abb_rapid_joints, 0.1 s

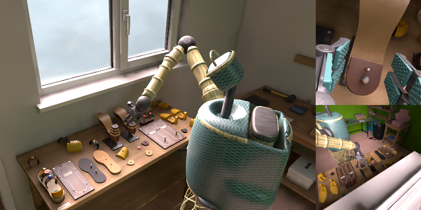R joints 135 39 36 134 69 65 121, 637 -232 142, 46 -26 -85, -49 -87 0, 64. Torso joints 580. Base. Camera 54 1133 1151, 24 -83 -51, -94 -32 7
MoveAbsJ [135.2,38.9,35.6,133.5,68.8,65.2,121.1], vmax, fine, tool0;
g_MoveTo 63.7;
Set_torso [579.8];
Set_base [0.0,0.0,0.0];

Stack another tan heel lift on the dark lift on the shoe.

MoveAbsJ [136.2,39.0,36.0,133.6,70.1,65.4,120.3], vmax, fine, tool0;
